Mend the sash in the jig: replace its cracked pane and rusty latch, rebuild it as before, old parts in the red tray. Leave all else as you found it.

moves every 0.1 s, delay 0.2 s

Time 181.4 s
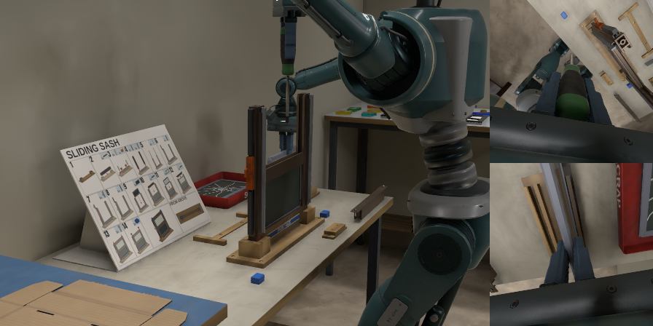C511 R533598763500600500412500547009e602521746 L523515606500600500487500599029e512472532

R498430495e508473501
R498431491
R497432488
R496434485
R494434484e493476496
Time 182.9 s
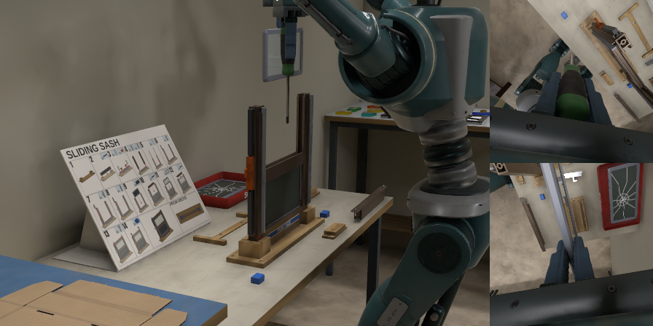C511 R528507729500600500411500546009e599478737 L524515606500600500487500599029e511471532

R497501432e486486485
R498500432e482486483
R498500432e479486480
R497500432e477485476
R496500433e476485472
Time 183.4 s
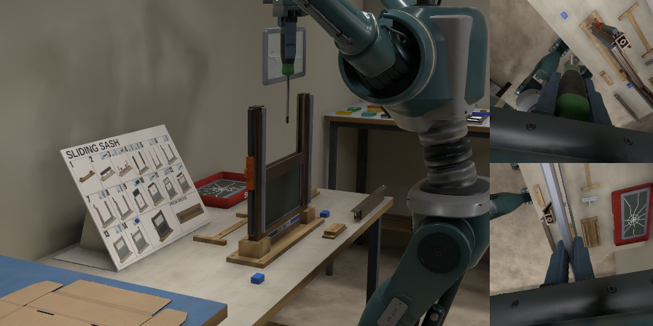C511 R527506694500600500411500546009e593469729 L523515606500600500487500599029e511471532

R495502441500500501500e477487472
R494505451e479491475
R492508464e482496480
R491508475e485500485
R494505487e491501492
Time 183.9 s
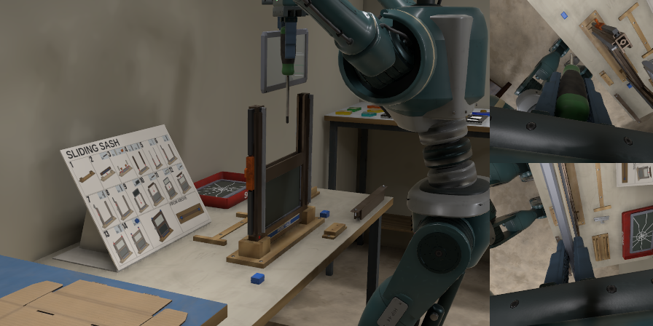C511 R525508664500600501411500546009e581462715 L524515605500600500487500599029e511471532

R498501496e497500498
hold
hold
R499506500
R499513499
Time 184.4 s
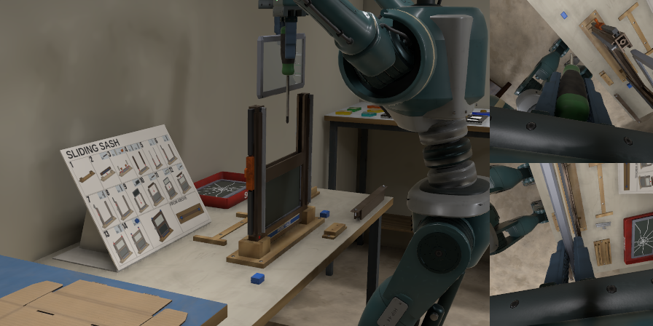C511 R523510659500600500411500546009e577462711 L524515606500600500487500599029e511471532

R499516499
R500514500
R501509500
hold
hold
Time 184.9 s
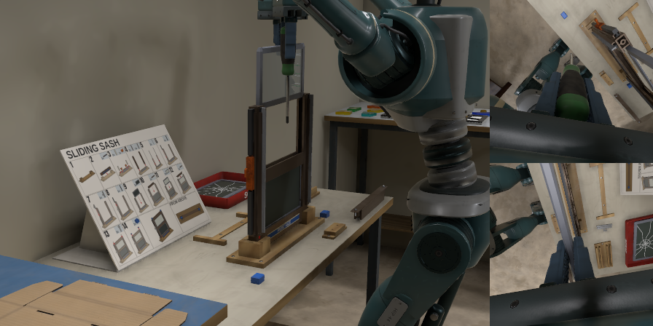C511 R523516659500600500411500546009e575464712 L523515606500600500487500599029e511471532

hold
R500514500e499503501
R500531500e495508504
R500545500e491513506
R500550501e489516506
R501552500e488518504
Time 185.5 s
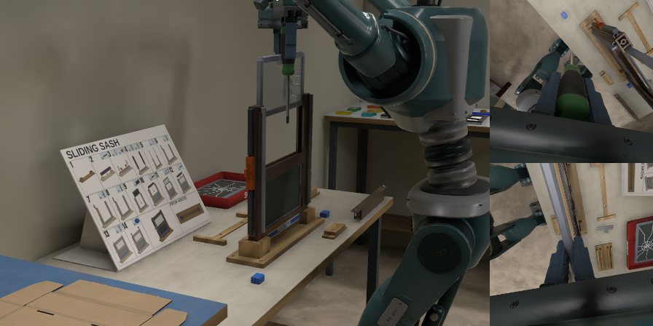C511 R523524659500600500411500546009e574466713 L524515605500600500487500599029e511471532

R501548500e488517502
R501537500e490513501
R501526500e493510501
R501517500e495507500
R501513500e496505499
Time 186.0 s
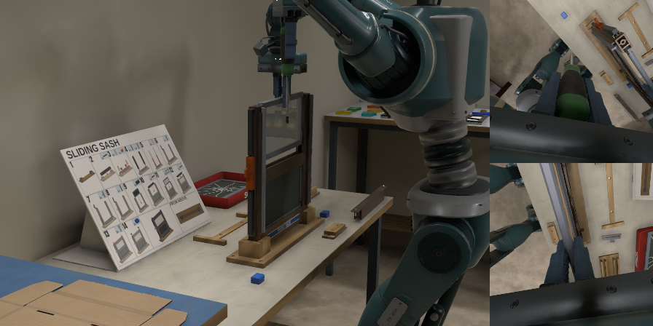C511 R523547659500600500411500547009e568475715 L523515606500600500487500599029e511471532

R500507500e497502499
Re499501500
hold
hold
R501503500500500499512
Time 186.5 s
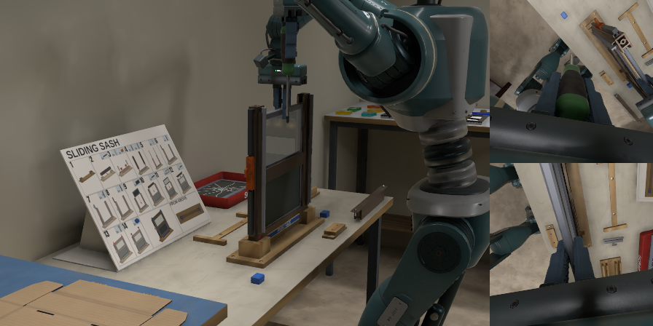C511 R523554659499600500411499547009e567477715 L524515606500600500487500599029e511471532

R501502500
hold
R500496500
R500483500
R500467501e511485500
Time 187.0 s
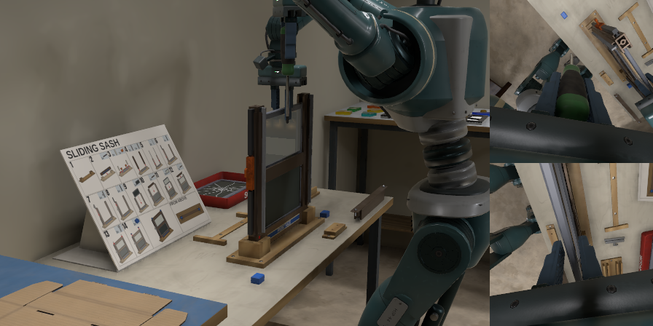C511 R523555659500600500411500547021e566478715 L523515606500600500487500599029e511471532

R504452504e518479502
R510445510500500500523e525479506
R522455523e535485518
R535472536e545494530
R542488544e551504537
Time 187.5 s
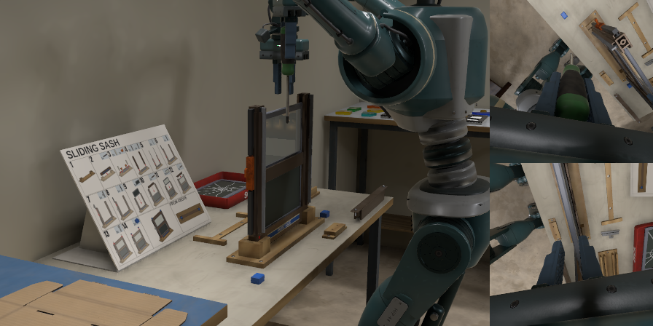C511 R525537661500600500411500546021e574470717 L523515605500600500487500599029e511471532

R545497547e554512537
R545502547e557518534
R545502547e560523530
R545503547e562529525
R545505547e562535520
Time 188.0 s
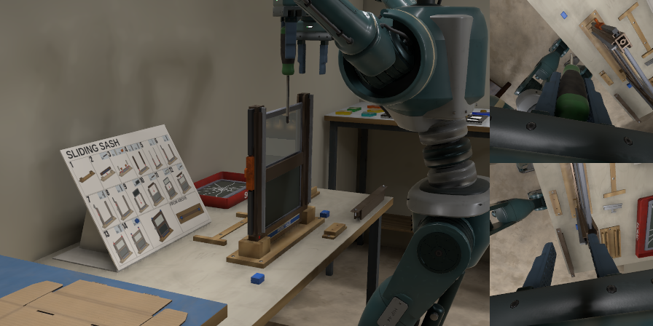C511 R545529683499600500411500546044e600473734 L524515606500600500487500599029e511471532

R544511546e561541515
R543519544
R539532539500500499500
R533543534
R527552528
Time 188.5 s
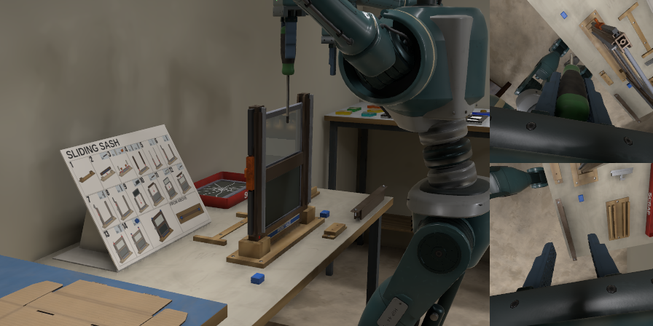C511 R566532705499600500411499546044e633492744 L524515606500600500487500599029e512471532

R522557522
R520560519
R519560518500499500500
R518560517
R517559517
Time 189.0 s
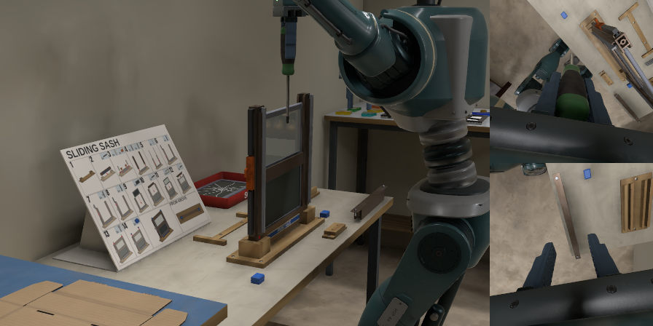C511 R581557720500600500411500547044e654516739 L524515606500600500487500599029e511471532

R517556516e514499490
R516552515e508493495
R513540512e503494498
R508527508e499495501
R504513504
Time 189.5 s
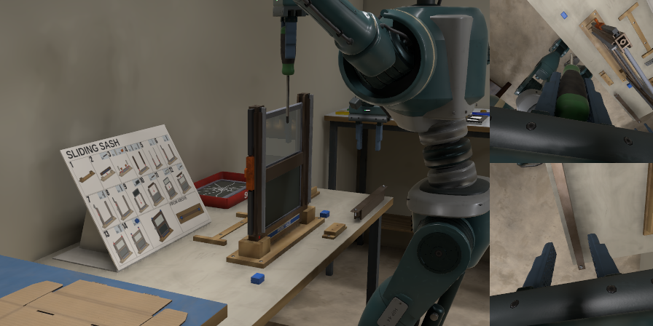C511 R590588730500600500411500546044e664519733 L524515606500600500487500599029e511471532

hold
hold
hold
R500500500
R500502500500500500492
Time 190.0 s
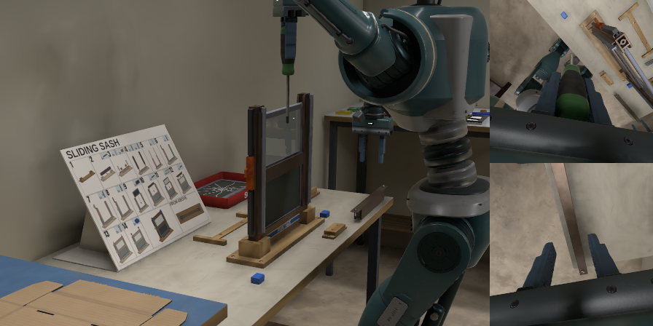C511 R593598733500600500411500546044e664517733 L524515606500600500487500599029e511471532

R500513500
R500525500
R500536500
R501541500
R501543500
R500542500e470504514
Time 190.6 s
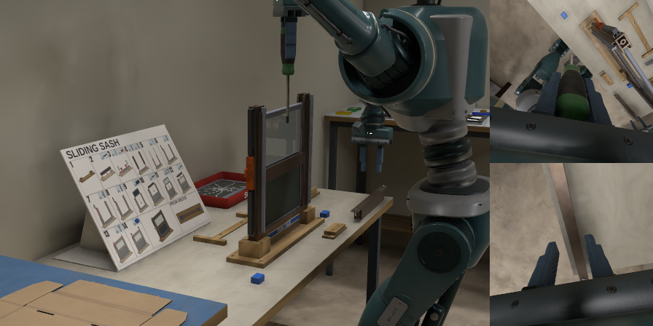C511 R593607733500600500411500546036e659517737 L524515606500600500487500599029e511471532

R500536500e475509511 Le499502500
R501528499e483511505
R501521499
R500515500
R500508500
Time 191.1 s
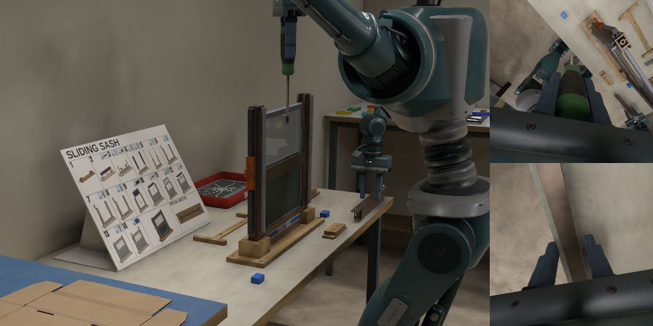C511 R594627733500600500411500546036e646519743 L523515606500600500487500599029e511471532

hold
hold
R500500500499500500464
R500500500
hold
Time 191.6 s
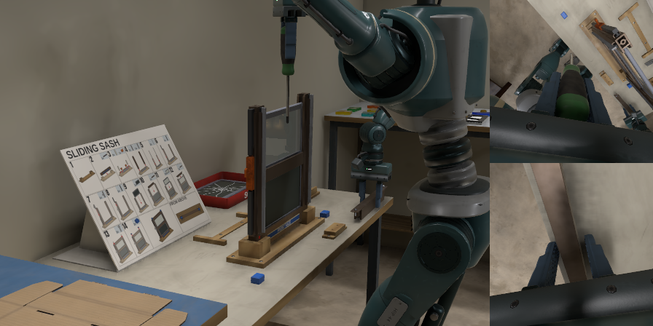C511 R594632733500600500411499546036e643521744 L524515606500600500487500599029e511471532

hold
hold
hold
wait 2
R500482500
R500463500
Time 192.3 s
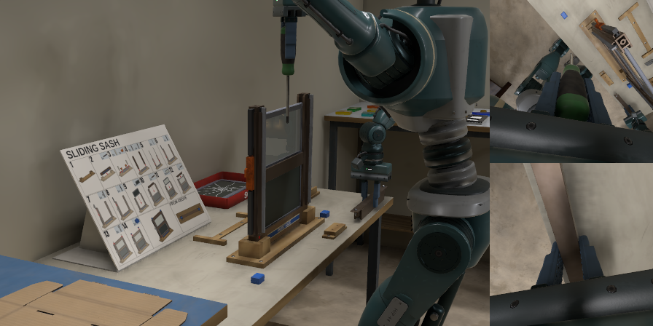C511 R594632733500600499411500546022e643521744 L524515606500600500487500599029e511471532

R499446500
R498437499
R496433496
R494433493
R492434490500500499500e517499490
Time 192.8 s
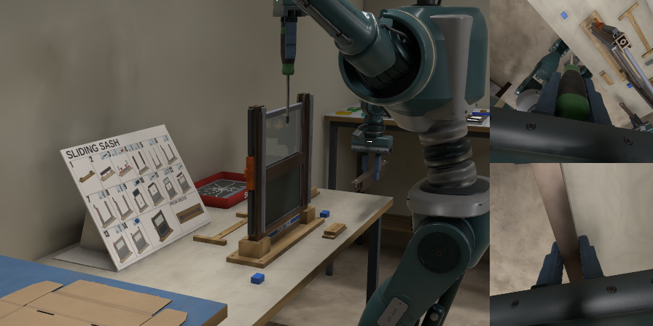C511 R593608732499600500411500546022e656515738 L524515606500600500487500599029e511471532

R491435489e509503494
R490435488e501504499
R490435488500501500500
R489435488
R488435487
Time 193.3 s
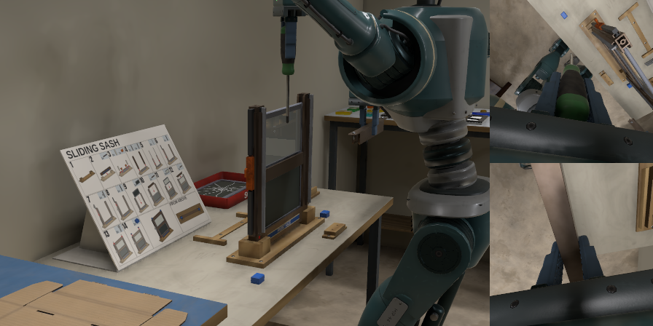C511 R589573727500600500411500546022e664514733 L524515606500600500487500599029e511471532

R485436484500500499500
R480439480
R471450471500500500500
R461463463e430475520
R454479458500500500500e425473514
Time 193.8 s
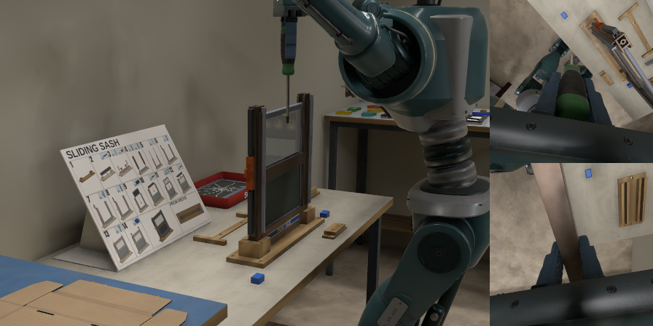C511 R583543719500600500411500546022e651511741 L524515606500600500487500599029e511471532

R451491455e423476506
R450498453e423478497
R449500453500500501500
R449501454
R449502453
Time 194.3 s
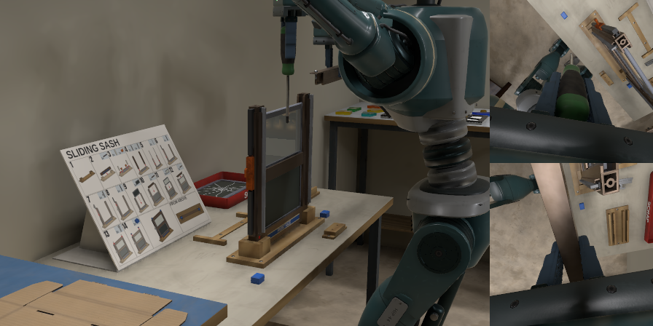C511 R558532695501600500411501546022e612499746 L524515606500600500487500599029e511471532

R449501453
R450501454e442489464
R456503458e453492466
R464506463e463495469
R475509471
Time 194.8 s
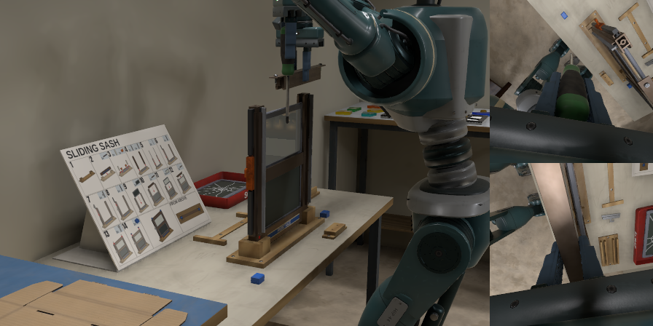C511 R532533671501600501411501546022e577492732 L523515606500600500487500599029e511471532

R484510479
R492506489
R497502496
hold
hold
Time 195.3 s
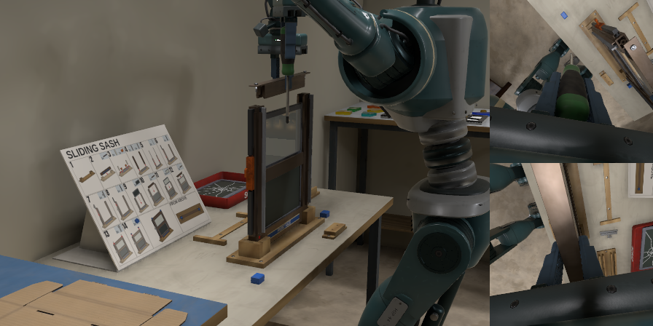C511 R523536659500600500411500546022e564491721 L523515605500600500487500599029e511471532

R501507501
R501514501
R501517501
R500515501
R501509500
hold
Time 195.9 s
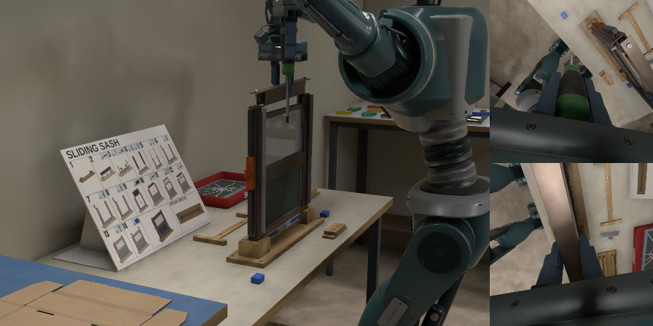C511 R523541659500600500411500546022e564494722 L524515606500600500487500599029e511471532

R500499500
hold
R500500500
R500505500
R500510500
R500512500
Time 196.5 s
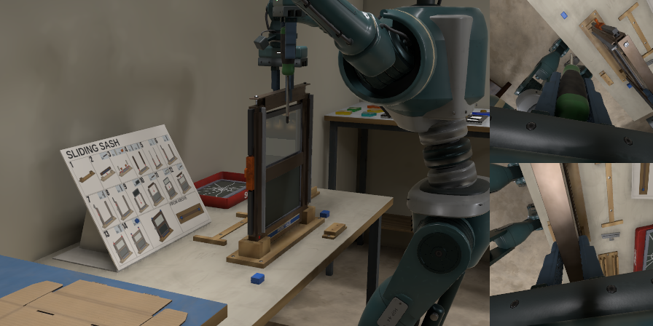C511 R523544660500600500411500546022e564495722 L523515606500600500487500599029e511471532

R501511500
R501507500
hold
hold
R500502501502500499512
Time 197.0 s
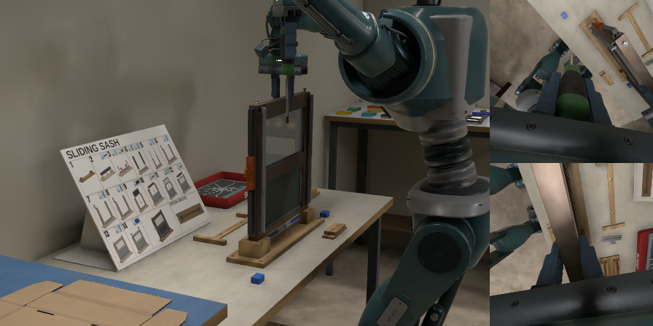C511 R523549659499600499411500546022e564498723 L524515606500600500487500599029e511471532

R500501500
hold
R500497500 L500497500
R500483501 L500486500
R501465502499500500522 L500473501500499500500
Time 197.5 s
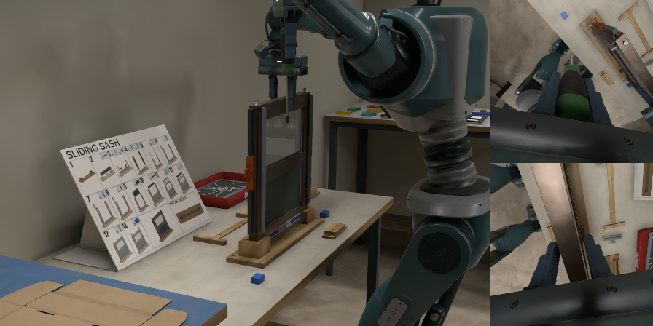C511 R523549659500600500411500546034e563498723 L524515606500600500487500599029e511471532

R507451506495500503500e516478508 L497459504500497500500e508484508
R515447513490500505500 L493453510500493500500e509479515
R526458524482500509500 L484462523500484500500e506478524
R535474534476500512500 L476479534500476500500e502480532
R540486539473500513500e586543551 L473495538499474501500
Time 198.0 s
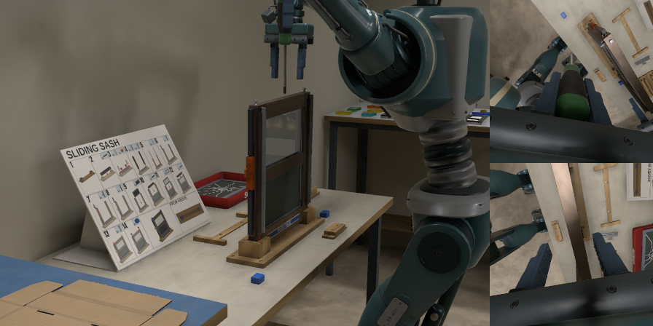C511 R527528663495599490411500546056e570491727 L521497608500600501479500598029e514465536

R540491538472500513500e595545537 L474504536500475501500
R540492536473500513500 L479507527500480501500
R540491536473499514500 L485506518500486501500
R541491537472499513500 L492503511501492501500
R542490539471499513500 L497501505
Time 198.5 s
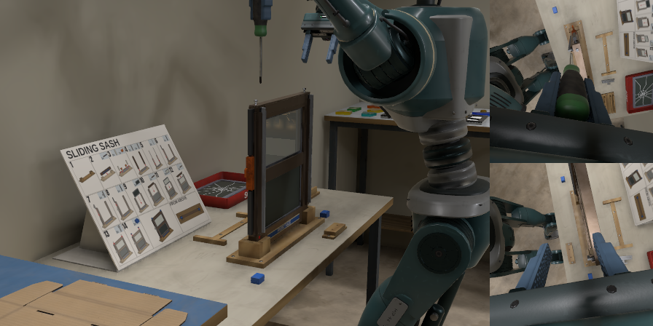C511 R548520683472579446411500546056e615508748 L509496625501600499442501581029e514458552

R535490534476500512500 L499500501500499500500
R523492523485501509500 L500500499
R513495513491500505500
R509497510493500503500
R510498510494500503500 L500500500
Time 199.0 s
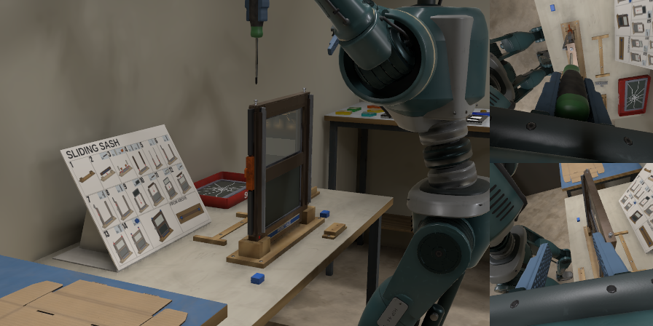C511 R565516700458545421411499547056e659510737 L508497627500600500437500578029e513457554

R511497510494500503500e510505494
R511497510494499503500e507514496 Le500500500
R510497510493499503500e505520497 Le499500500
R510497511493500503500e504523497 Le499500500
R511497511493500503500e503526496
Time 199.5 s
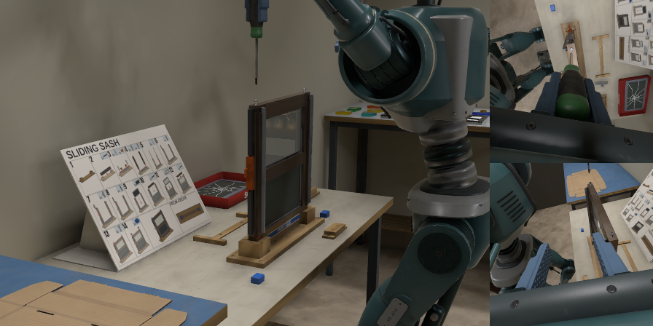C511 R570514705456533416411499546056e665511733 L508497627500600500437500578029e513458554

R511497511493500504500e501529496
R508497508494500503500e500522497
hold
hold
hold
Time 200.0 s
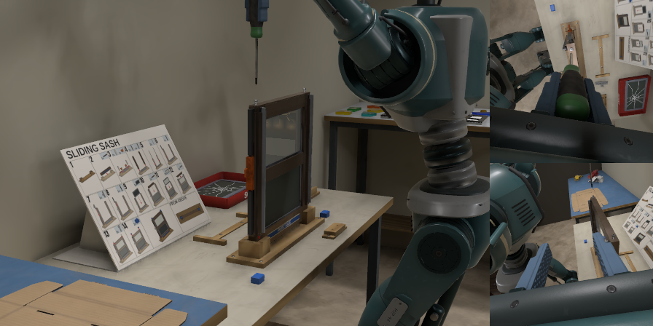C511 R575513710455520413411500546056e666524731 L508497627500600500438500578029e513458554

L500501500
L500509500
L500517500
R500500500 L500519500
L500516500e498502497
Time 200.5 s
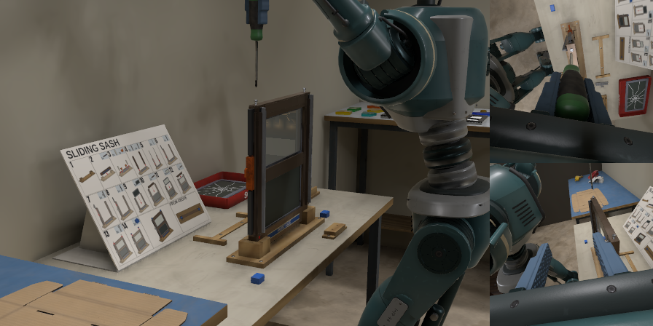C511 R575513710455521413411500546056e666524731 L508499627500600500437500578029e513458554

L500513500
L500510500
hold
L500504500
hold
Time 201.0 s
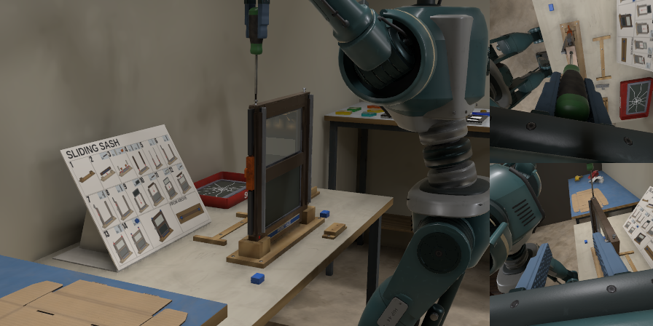C511 R575513710455521413411500546056e666524731 L508506627500600500437500578029e511460553

hold
L499504500500525499500
L499505500500549499500e487514501
L499505500500560499500e486516502
L499505501499561499500e486516503
L499505501499561499500e486516504
L499505501500561499500e487516503
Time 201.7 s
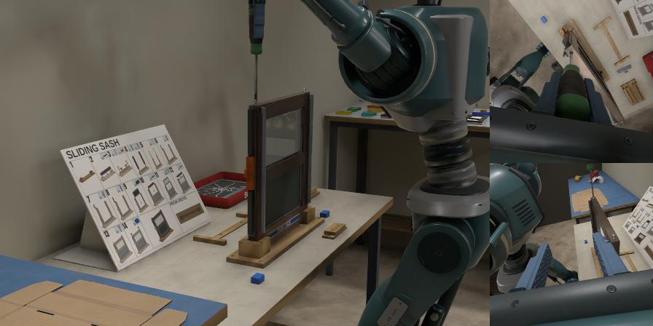C511 R575513710455521413411500546056e666524731 L508506627500600500487500599029e508464553

L499505500500561499500e487517503
L499505501500561499500e488516504
L499505501499561499500e489516505
L500505501499561499500e491513505
L500505501500562499500e495507502
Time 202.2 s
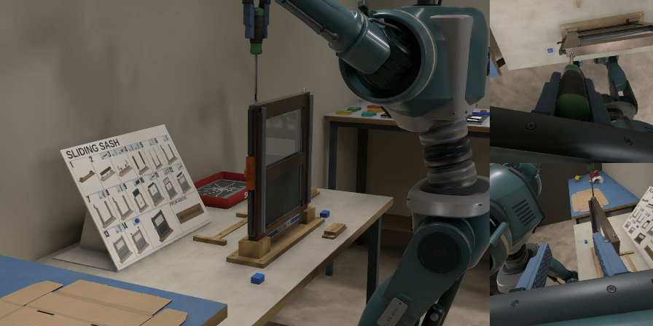C511 R575513710455521413411500546056e666524731 L507506627500600500576500565029e501471555

L500505501500562499500e497504501
L500505501500561499500e498503500
L500505501500561499500e499502500
L500505501500562499500e499503500
L500505501500562499500e500501499
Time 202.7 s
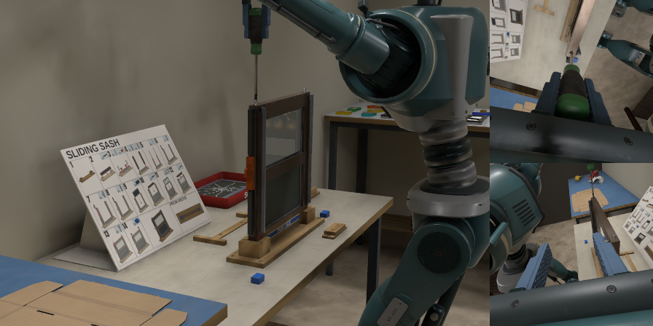C511 R575513710455521413411500546056e666524731 L508506628500600500588500453029e499474557

L500505501500562499500e498503500
L500505501500561499500e498502499
L500505501500561499500e498504499
L500505501501561499500e499502498
L500505501501562499500e499502498
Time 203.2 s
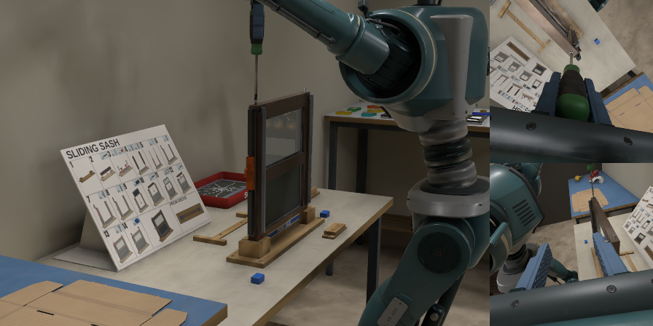C511 R575513710455521413411500546056e666524731 L508506628500600499499499400029e499474557

L500505501500558499500e499502498
L500505501500537499500e499503499
L500505501501515499500e499503498
hold
hold
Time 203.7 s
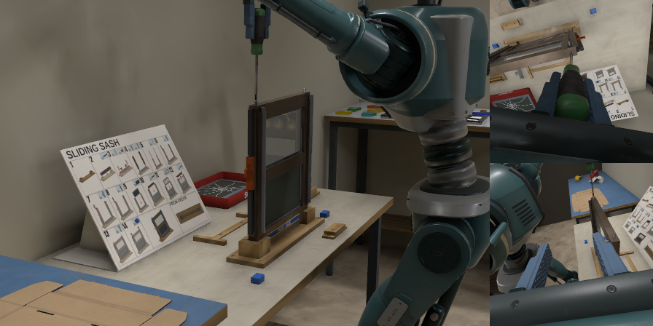C511 R575513710455521413411500546056e666524731 L508506628499600499417499444029e499474557

L500498502
L500493502500496499500
L500492501501476499500
L500494499500454500500e509487495
L499497498500442501500e512484493
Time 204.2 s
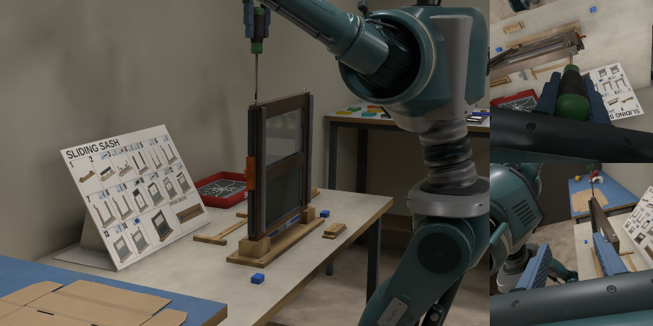C511 R575513710455521413411500546056e666524731 L508505628500600500417500444029e499474557

L499499499500440501500
L499500500500440501500e511486495
L499500500500439500500
L500499500500439501500e514484496
L500499500500439501500
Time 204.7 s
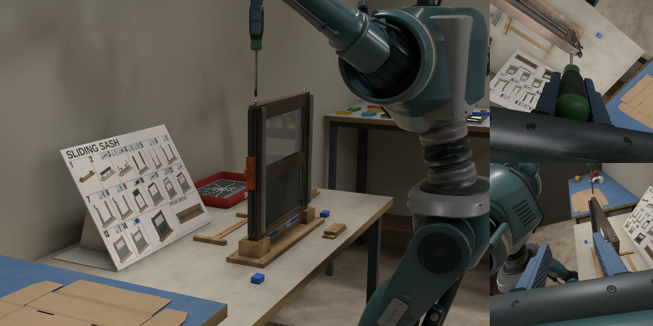C511 R575513710455521413411500546056e666524731 L507504628500600500498500400029e504467555

L500499499500440501500e515484496
L500500499501440500500
L500500499501439500500e517485498
L500500500500439500500e513489499
L500499500500440501500e505495500
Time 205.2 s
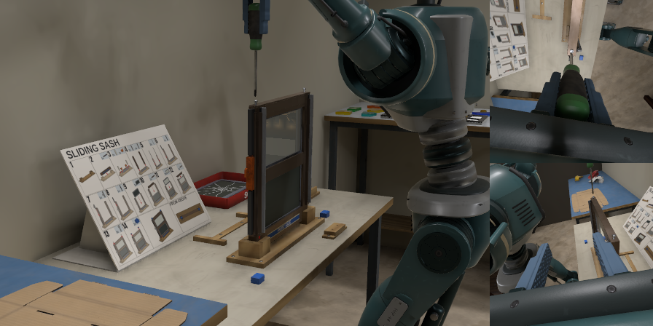C511 R575513710455521413411500546056e666524731 L507503627500600500588500453029e511459553

L500500500500440501500e501499500
L500500500501440500500e500500499
L500500500501439500500e500500500
L500500500500439500500e501499500
L500500500500440500500e501500500
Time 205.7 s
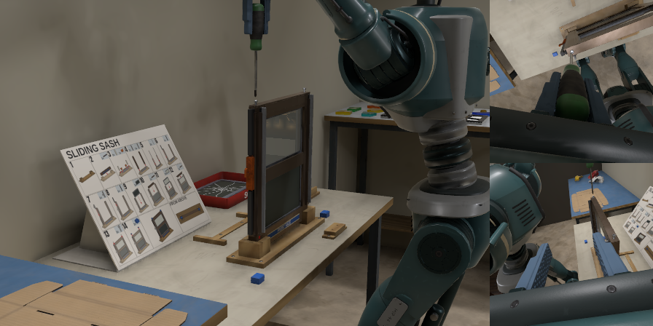C511 R575513710455521413411500546056e666524731 L508504627500600500588500547029e515456553

L500499500500440500500e499501500
L501500500500440500500e498501499
L500502500500439500500e500500499
L500504500501443501500e499501499
L500507500500463501500e498502499
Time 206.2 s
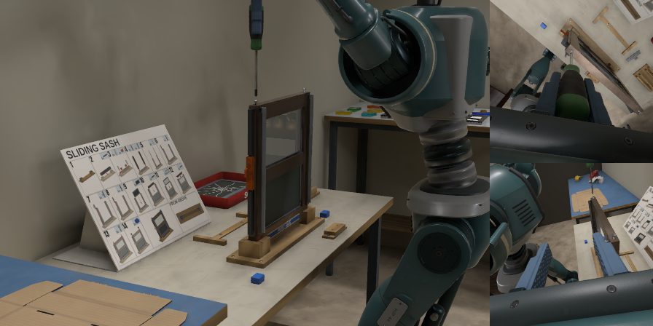C511 R575513710455521413411500546056e666524731 L508503627501600500488500599029e515456553

L500509500500490500500
L500507500500522499500
L500503500500546499500
L500503500500559499500e487514501
L500503500500562499500e490510501
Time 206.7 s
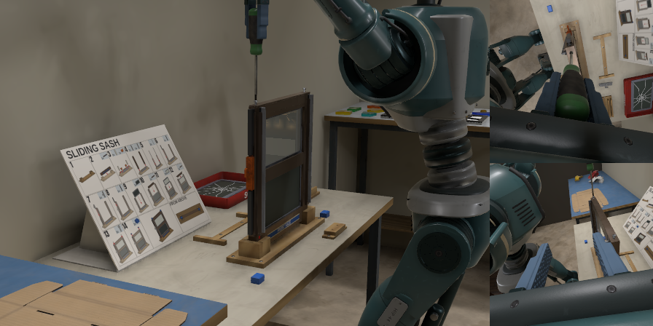C511 R575513710455521413411500546056e666524731 L508506627500600500449500586029e513458553

L500503500500562499500
L500502500499561499500e487514503
L500502500499561499500
L500502500500561500500e488515504
L500502500500561499500
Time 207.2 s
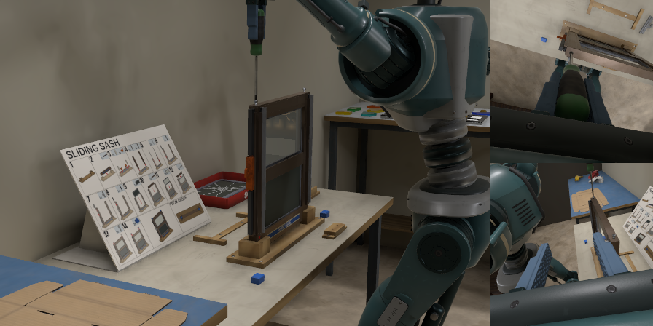C511 R575513710455521413411500546056e666524731 L508506627500600500551500586029e506465553

L500502500499562499500e489514505
L500502501499562499500
L500502501500561500500e491513505
L500502500500561499500e495507502
L500502500500562499500e497504501
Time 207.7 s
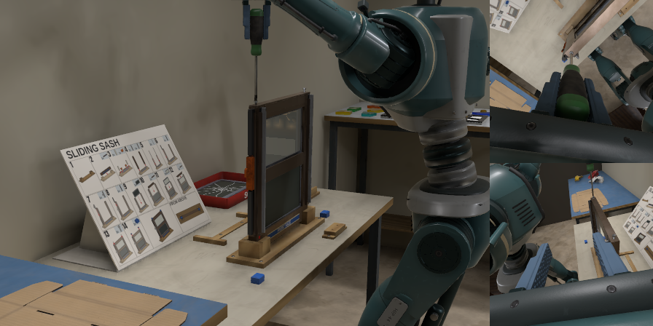C511 R575513710455521413411500546056e666524731 L507506628500600500600500494029e500472556

L500502500500561500500e500501500
L500502500500562500500e499503501
L500502501500562500500e500501500
L500502501500561499500e499501500
L500502501500561499500e500500500
